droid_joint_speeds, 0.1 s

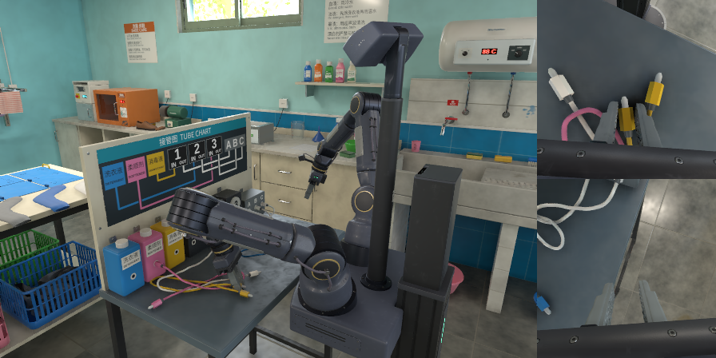R joints 10 15 -31 105 17 40 -76, 418 -428 115, 33 14 -93, 39 -92 0, 30. L joints 38 51 51 113 -51 68 -113, 345 171 15, -33 -12 -94, -34 94 0, 21. Torso joints 515. Base. Camera -293 976 691, 52 -80 -31, -84 -54 -1

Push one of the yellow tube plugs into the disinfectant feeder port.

[0.00, 0.00, 0.00, 0.00, 0.00, 0.00, 0.00, 0.72, -0.01, 0.01, 0.00, -0.03, 0.00, 0.01, -0.01, 0.81, 0.000, 0.000, 0.000, 0.00]
